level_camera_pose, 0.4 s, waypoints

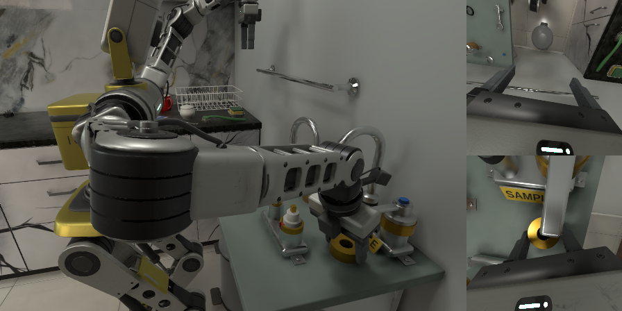R 218 360 392, 29 94 18, 54 0 -84, 57. L 50 -8 984, 0 100 0, -15 0 99, 110. Base. Camera 379, 0 39 92, 100 1 0
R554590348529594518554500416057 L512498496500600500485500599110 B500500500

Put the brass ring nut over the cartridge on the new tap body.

R554587347529594518554500416047 B499500500
